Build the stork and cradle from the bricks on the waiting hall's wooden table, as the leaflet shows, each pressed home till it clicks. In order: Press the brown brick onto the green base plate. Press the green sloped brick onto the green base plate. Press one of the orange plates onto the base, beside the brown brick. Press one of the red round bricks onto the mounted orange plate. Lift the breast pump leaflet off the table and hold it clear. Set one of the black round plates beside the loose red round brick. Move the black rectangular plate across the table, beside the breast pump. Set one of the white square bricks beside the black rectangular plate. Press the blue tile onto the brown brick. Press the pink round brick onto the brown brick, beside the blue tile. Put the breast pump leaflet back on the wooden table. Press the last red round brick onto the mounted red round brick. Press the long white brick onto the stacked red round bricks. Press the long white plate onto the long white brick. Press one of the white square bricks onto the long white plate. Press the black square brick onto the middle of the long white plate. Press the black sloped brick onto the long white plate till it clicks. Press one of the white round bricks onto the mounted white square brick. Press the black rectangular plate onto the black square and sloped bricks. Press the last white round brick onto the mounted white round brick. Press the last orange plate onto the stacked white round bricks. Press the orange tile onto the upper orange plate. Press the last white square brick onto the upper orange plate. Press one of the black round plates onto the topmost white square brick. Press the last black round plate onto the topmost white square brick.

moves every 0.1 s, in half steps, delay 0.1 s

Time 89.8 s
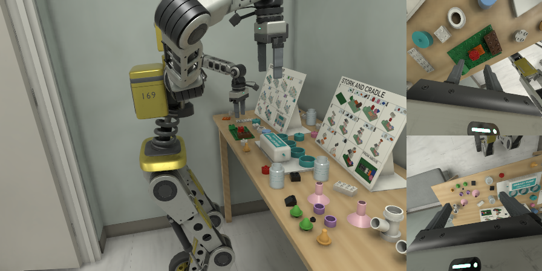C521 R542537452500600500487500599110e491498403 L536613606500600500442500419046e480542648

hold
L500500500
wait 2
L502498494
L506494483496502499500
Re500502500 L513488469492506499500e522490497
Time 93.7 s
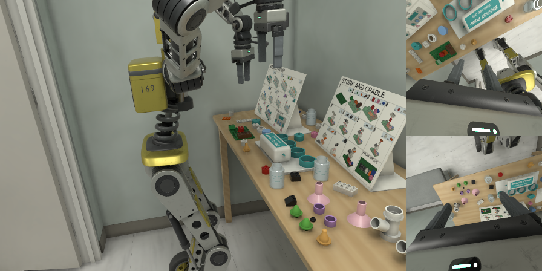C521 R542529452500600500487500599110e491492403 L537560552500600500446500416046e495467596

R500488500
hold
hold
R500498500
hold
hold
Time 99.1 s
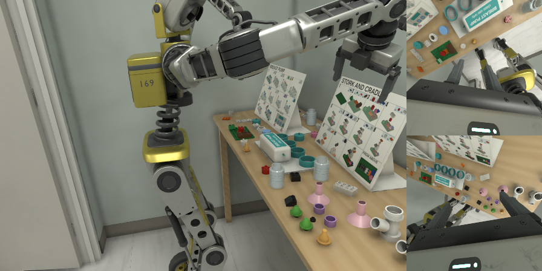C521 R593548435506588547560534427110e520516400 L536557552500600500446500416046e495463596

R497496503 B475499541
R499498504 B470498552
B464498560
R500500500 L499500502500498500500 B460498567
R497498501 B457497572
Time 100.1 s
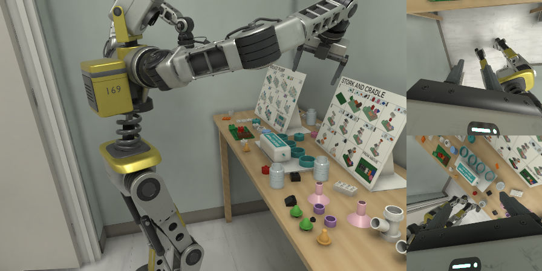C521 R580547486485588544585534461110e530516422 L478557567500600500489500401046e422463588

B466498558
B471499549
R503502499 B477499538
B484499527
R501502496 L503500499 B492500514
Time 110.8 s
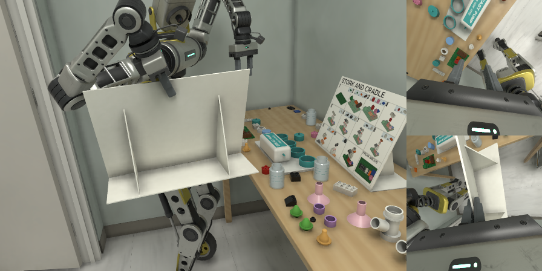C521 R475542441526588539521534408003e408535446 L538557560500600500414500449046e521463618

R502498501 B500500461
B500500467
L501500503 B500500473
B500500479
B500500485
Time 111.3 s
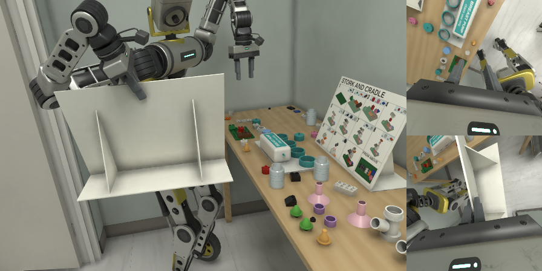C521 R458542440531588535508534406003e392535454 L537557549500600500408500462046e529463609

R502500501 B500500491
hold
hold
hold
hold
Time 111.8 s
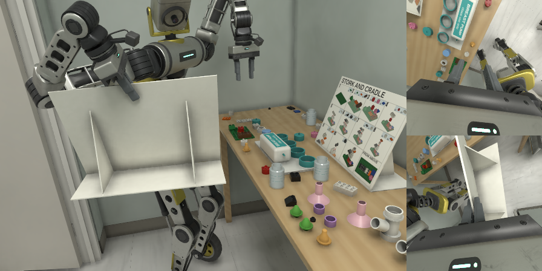C521 R454542440532588534505534406003e389535456 L537557547500600500406500465046e530463607

hold
R500506500e500506500 L500506500e500506500
R500518500e500520500 L500520500e500520500
R500534500e500534500 L500536500e501536498
R500546500e499542502 L500548500e501542496
R500552500e496544505 L500554500e502544494
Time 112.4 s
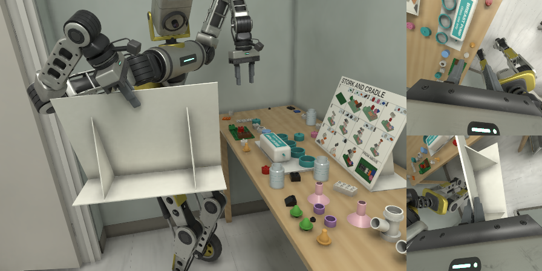C521 R454548440532588534505534406003e389539456 L537563547500600500406500465046e530467607

R500546500e497544501 L500548500e501544496
R500540500e501542498 L499542502e500542500
R500536500e503540499 L500538500e499540502
R500538500e501540498 L500538500e499540502
R500534500e503540497 L500534500e499540504
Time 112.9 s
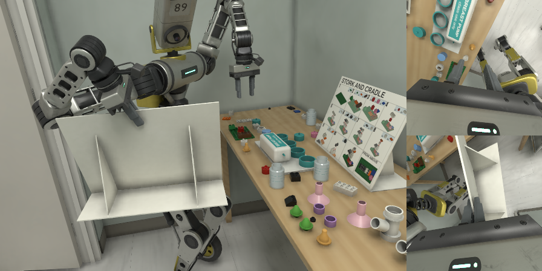C521 R454560440532588534505534406003e388551457 L537576547500600500406500465046e531479606

R500522500e506536494 L500524500e497536508
hold
hold
hold
hold
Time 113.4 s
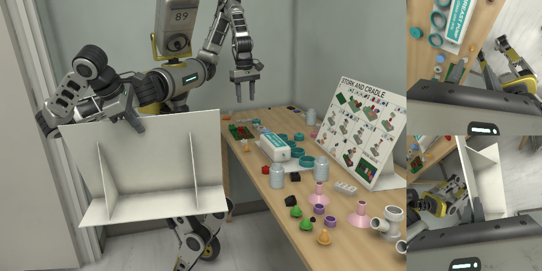C521 R454564440532588534505534406003e389558456 L537580547500600500406500465046e530485607

hold
L511476517498482499490e501504539
L526452534494464498500e505512576
R499498502 L551454554493450495500e515526596
L574476568493442495500e527542598
L588512569494436494500e541558588
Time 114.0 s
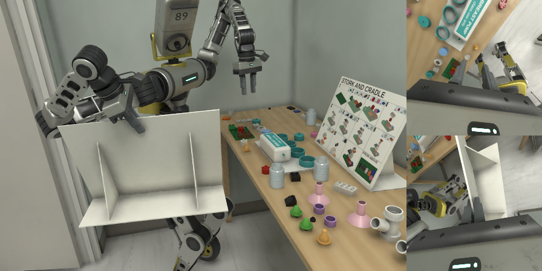C521 R454564440532588534505534406003e389558456 L543572554502600497417500444036e532488621

L594542564496432492500e551570573
L597558563496432492500e555582561
L597560561497432490500e552590558
L595562561498432489500e542588549
L594564558500432489500e535584540
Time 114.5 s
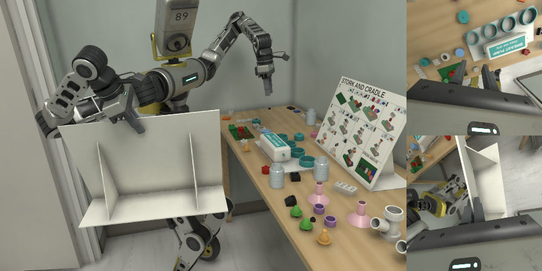C521 R454565440532588534505534406003e389558456 L568582571511599495465499406036e545509642

L594562558500432489500e532586530
L595562563501432490500e528584524
L587562573504432489500e517580523
L575558583504432489500e506576525
L554550599504432489500e489576537
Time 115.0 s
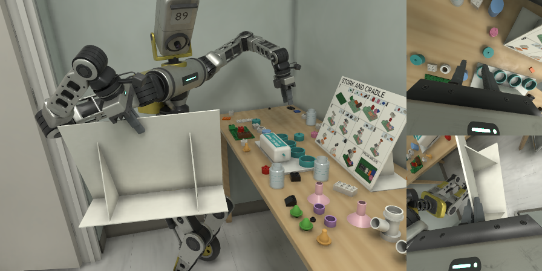C521 R454565440532588534505534406003e389558456 L592599589519598506528500404036e552531650

L533542613505432491500e477574543
L513536621507432492500
L500530623509432493500
L493526623508432494500
L493526625510432495500
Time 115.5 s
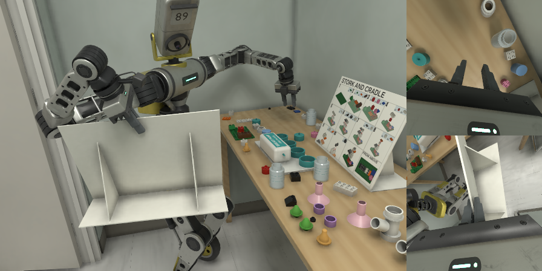C521 R454565440532588534505534406003e389558456 L600610619518596523580500440036e545548662

L493526625510434497500
L491526624510434497500
L491524624511434500500
L491524622510432501500
L493524623510432501500
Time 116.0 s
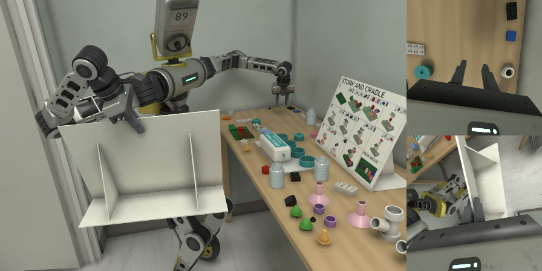C521 R454565440532588534505534406003e389558456 L597617653500593538600500500036e536554668

L491526622510436501500
L492526620509448503500
L493524618506464502500
L494522610502482501500
L492518597
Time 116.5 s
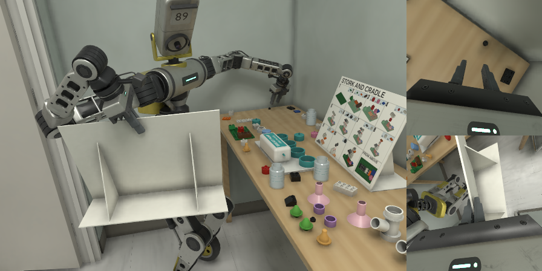C521 R454565440532588534505534406003e389558456 L595623686477589538586500551036e538554666

L488510566
L483504536
L490500518
L498500506
hold
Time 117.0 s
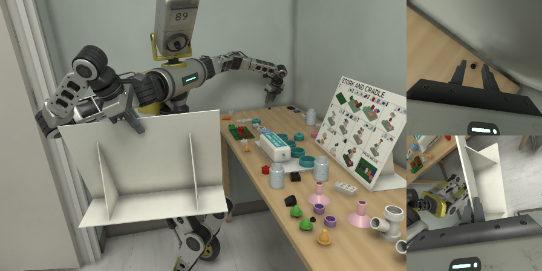C521 R454565440532588534505534406003e389558456 L591626702476589538585500553036e537554667

hold
hold
L499514502502500501500
L499528504
L499534504
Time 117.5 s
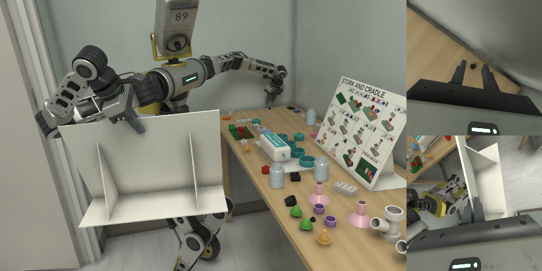C521 R454565440532588534505534406003e389558456 L591628702476589539585500553036e538554667

L499534504
L499526502
L500520500
L500512500
L500508500
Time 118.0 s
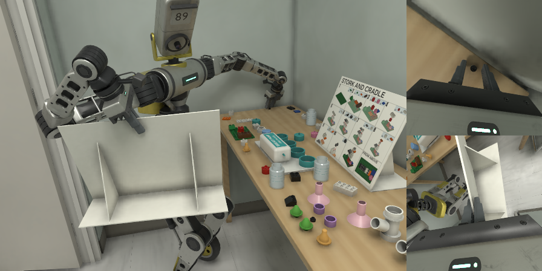C521 R454565440532588534505534406003e389558456 L591635703476589539585500553036e541555664

hold
hold
hold
L500500500500498500464
hold
hold
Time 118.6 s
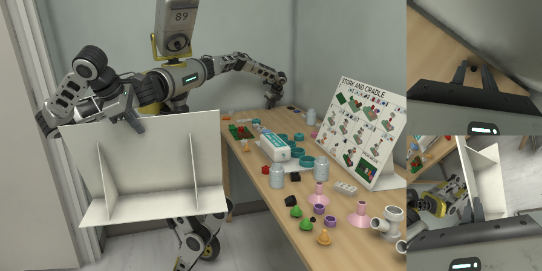C521 R454565440532588534505534406003e389558456 L591636703476589539585500553018e542555664

hold
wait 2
L499466497500502500500
L497430490500506500500
L496404486500516500500
L499392478500528500500
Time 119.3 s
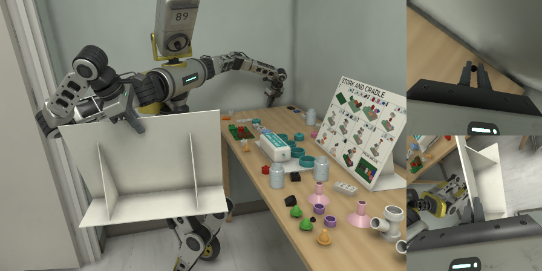C521 R454565440532588534505534406003e389558456 L591628702477589539586500552015e537555667

L508396454502536501500
L519410426502540501500
L534442404501542503500
L541472387499542502500
L546492380499542502500
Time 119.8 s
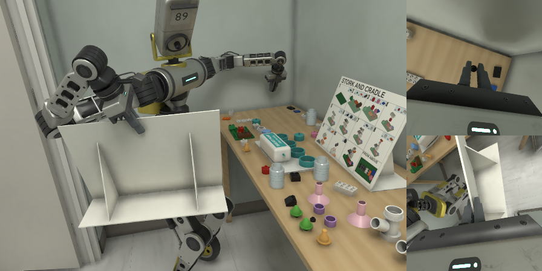C521 R454565440532588534505534406003e389558456 L595604686491589545598499521015e528556672

L546498379500542500500
L546498379500542500500
L546498380498542499500
L546500380498542499500
L546500380500542500500
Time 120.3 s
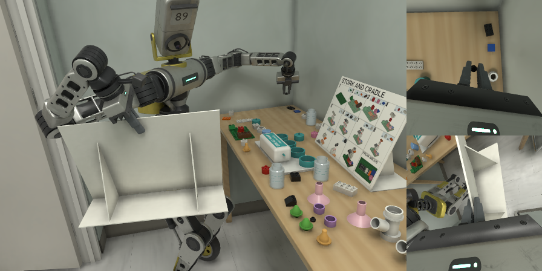C521 R454565440532588534505534406003e389558456 L607603654509589545598499482015e540552665

L546498380500540500500
L546498380499540502500e556482441
L546498380498542499500e553480438
L546498380498542499500
L544498380500542500500
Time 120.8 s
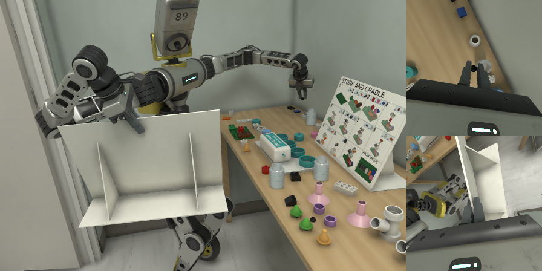C521 R454565440532588534505534406003e389558456 L620602621525589539584500446015e556547651

L538500378500542500500
L517500377498542499500
L491502378498542499500
L459502386498542499500e514492465
L432506396500540500500e508492477
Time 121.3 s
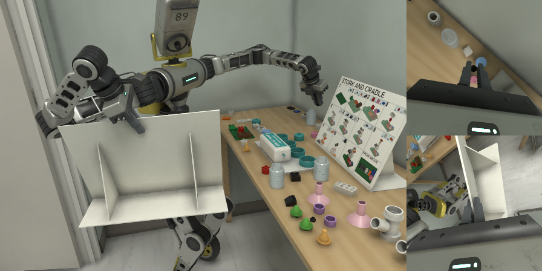C521 R454565440532588534505534406003e389558456 L626602587538589526556500417015e566546633

L416506407500540500500e506496483
L408506413500542500500e506498483
L405506414500542500500e508498477
L405508414499540502500e511498463
L407508415499540502500e511494455
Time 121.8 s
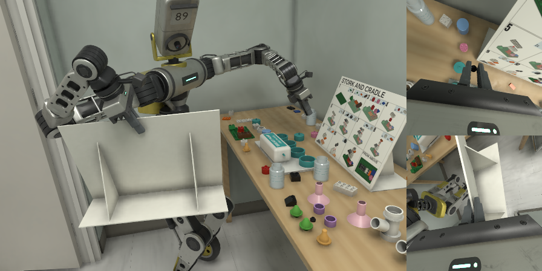C521 R454565440532588534505534406003e389558456 L604604561546588510520500402015e568545627

L407506415499542502500
L405506414500542500500
L405506414500542500500
L406508412499542502500e505498424
L406506412499540502500e502496420
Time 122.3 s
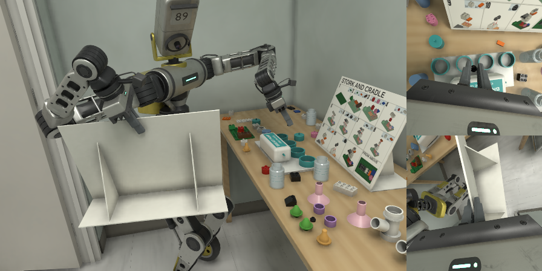C521 R454565440532588534505534406003e389558456 L578606538546589492481500402015e571544611

L405506414500540500500e497502412
L407512415500542500500e492504415
L412532423499542502500
L423550435499540502500
L447566456498534499500
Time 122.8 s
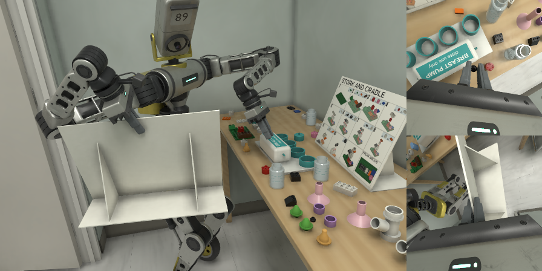C521 R454565440532588534505534406003e389558456 L553610515538589476445501416015e569545588

L469574479498528499500
L485568495499522502500
L495556502500518500500e501526504
L499542504500514500500e503516510
L499530502500510500500e502514507
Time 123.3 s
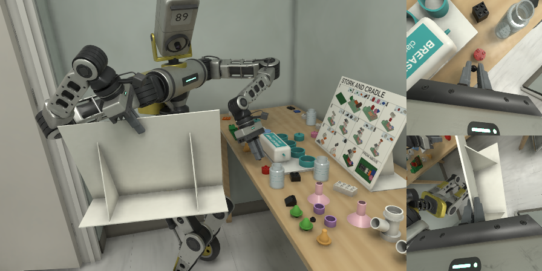C521 R454565440532588534505534406003e389558456 L544627509531589466426500433015e568556582

L501518503500506500500e501508504
L502506501
hold
hold
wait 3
L499508502
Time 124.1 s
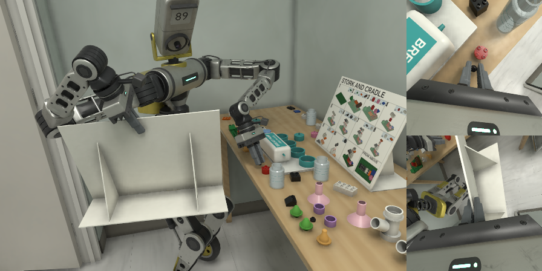C521 R454565440532588534505534406003e389558456 L544631509529589465423500437015e568557583

L499518502
L499520502
L500514500
L500508500
L500506500
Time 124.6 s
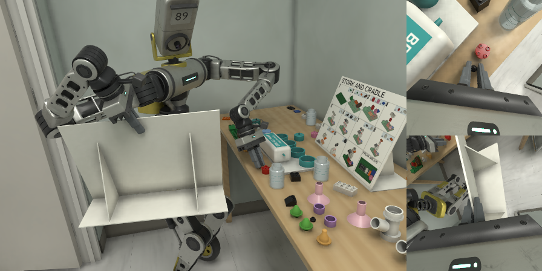C521 R454565440532588534505534406003e389558456 L544635509529589465423500437015e568560583

hold
hold
hold
L500500500499500502519
hold
hold
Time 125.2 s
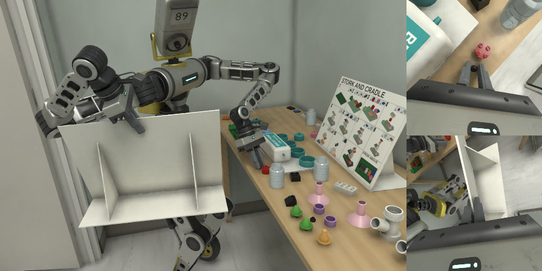C521 R454565440532588534505534406003e389558456 L544636509529589465423500437032e568560583

hold
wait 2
Le498482489
Le496452475
Re500500500 Le490434467
Le485430463
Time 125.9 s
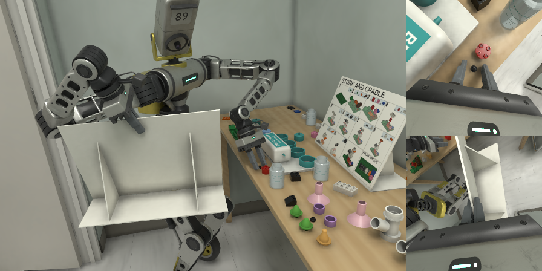C521 R454565440532588534505534406003e389558456 L544636509529589464423499437034e568556580

Le480434461
Le475438462
Le466438457
hold
Le489484488
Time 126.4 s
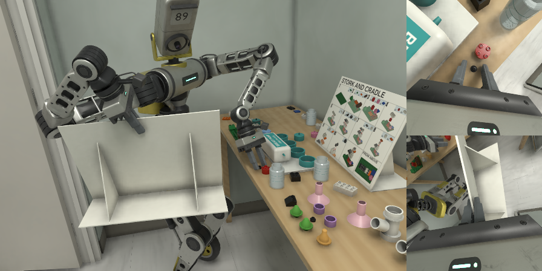C521 R454565440532588534505534406003e389558456 L544636509529589464423499437034e562538570

hold
hold
hold
L496466501500498500534e507492517
L494430500500496500500e505470527
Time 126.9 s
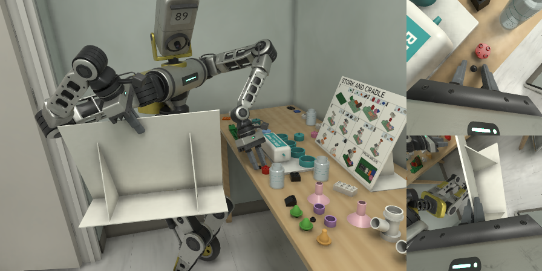C521 R454565440532588534505534406003e389558456 L544636509529589464423499437034e560536568

L492402499500490500500e493440525
L490388499500484500500e480426521
L488378498500480500500e474420525
L492376506502480501500e474424533
L507386530502480501500
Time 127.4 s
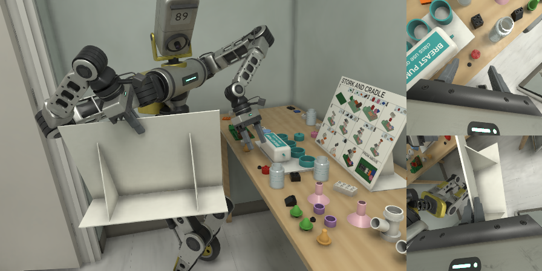C521 R454565440532588534505534406003e389558456 L542609509533589468430499428068e558520576

L522408558500480500500
L542454587500480500500
L557496604500480500500e517496603
L563518611500480500500e518510608
L563524611500480500500e512520610
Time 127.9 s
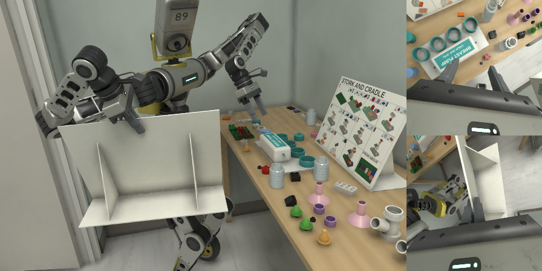C521 R454565440532588534505534406003e389558456 L549591526538589474445499417068e558510598

L563528611502478501500
L563528611502480501500e509564626
L563526611501480498500e505600639
L562528613501478498500e486612639
L562528613503478499500e463608631
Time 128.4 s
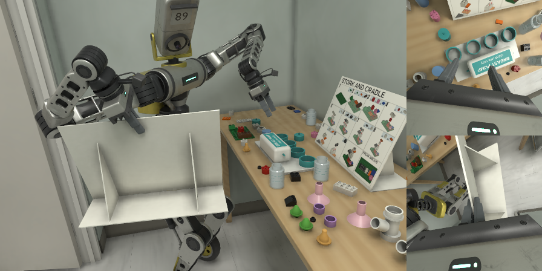C521 R454565440532588534505534406003e389558456 L566597556542589482461499408068e560524632

L563526611502480501500e442598618
L564526613500480500500
L564526613501478498500
L563526611503478499500
L563526611503480499500
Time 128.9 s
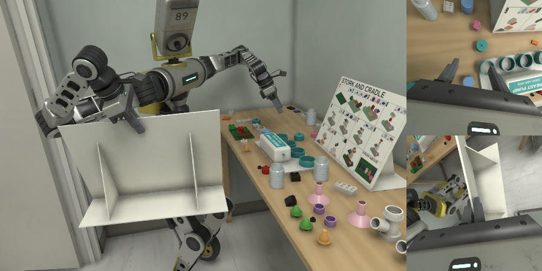C521 R454565440532588534505534406003e389557456 L583604587544589490480499402068e544549662

L563526611500480500500
L563526611500480500500
L561526610501480498500e461526516
L561526610501478498500e471524511
L561524610500478500500e483512507
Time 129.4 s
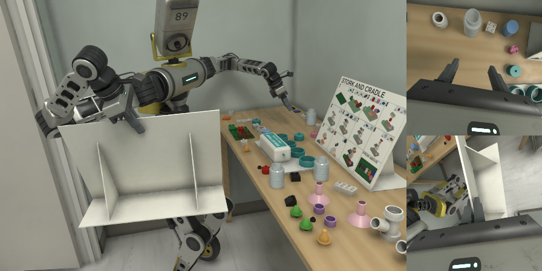C521 R454565440532588534505534406003e389558456 L600612617545589499499500400068e528558672

L561524610500480500500e496506501
L561524610501480498500
L558524613501480498500
L548524616502480501500
L541520618500480500500
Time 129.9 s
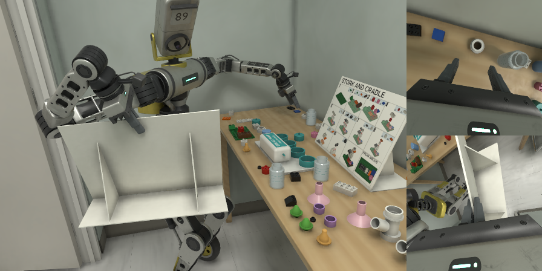C521 R454565440532588534505534406003e389558456 L616619648544589508518499402068e527559672

L530518621501484498500
L521518622501490498500
L513516615501494498500
L511514601
L510510582
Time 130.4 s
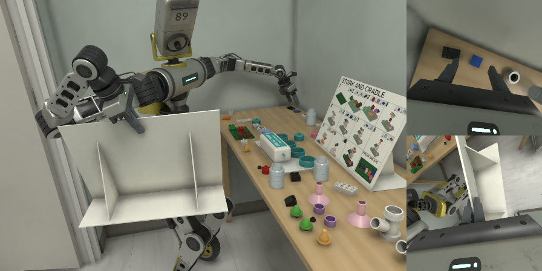C521 R454565440532588534505534406003e389558456 L623624680543589513530499405068e530557671

L509506560502500501500
L505504534
hold
hold
hold
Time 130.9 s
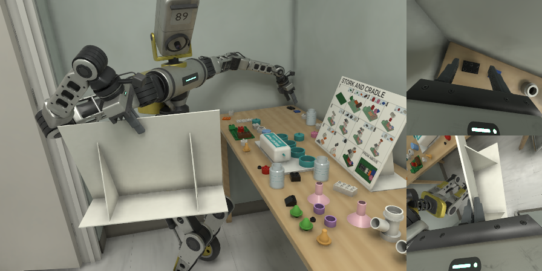C521 R454565440532588534505534406003e389558456 L625626694543589514530500405068e535555669

hold
L499514502
L498528506
L498534506
L499532504
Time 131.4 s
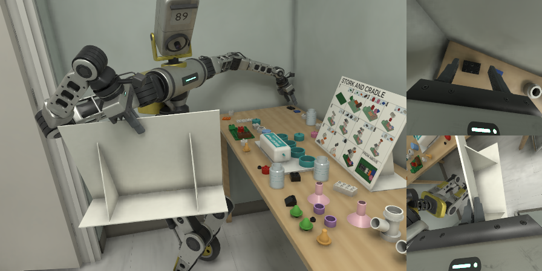C521 R454565440532588534505534406003e389558456 L625629694543589514531500405068e536555668

L501526503
L501520503
L500514500
L498508499500502500500
L500504500
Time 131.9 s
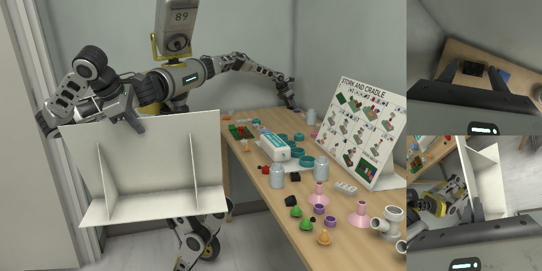C521 R454565440532588534505534406003e389558456 L625635695543589514531500405068e540555665

hold
hold
hold
L500500500500500500460
L500500500500500500460
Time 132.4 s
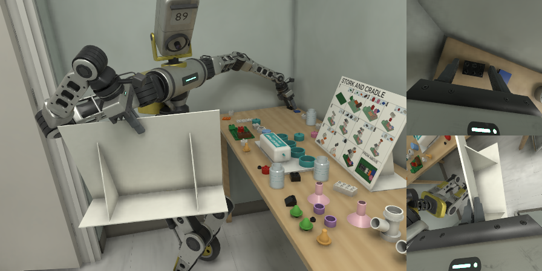C521 R454565440532588534505534406003e389558456 L625636695543589513530500404067e540555665

L500500500500500500460
L500500500500500500490
L500500500500500500490
L500500500500500500490
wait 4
L499468496
L497432490498500499500
L496402488498502499500
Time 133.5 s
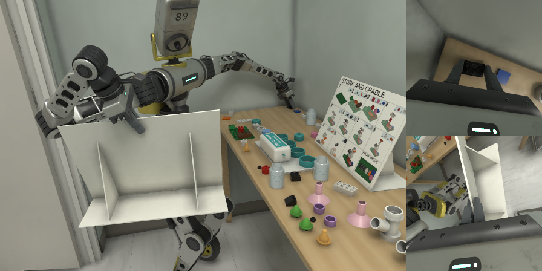C521 R454565440532588534505534406003e389558456 L625633694543589513529500404047e538555666

L496388488500506500500e460502524
L496378486502510501500
L496378482502512501500
L497386461500514500500
L495400435499514502500
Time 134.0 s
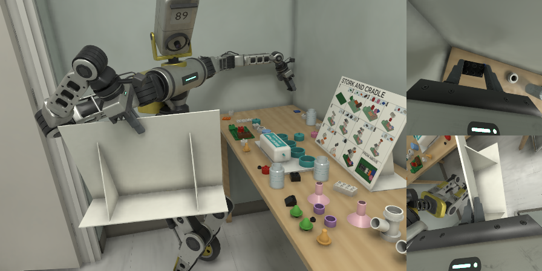C521 R454565440532588534505534406003e389557456 L624603691545589511523500403047e528556672

L497434406499514502500
L496466382499514502500
L496492372499514502500
L497502368499514502500
L498508366497516501500
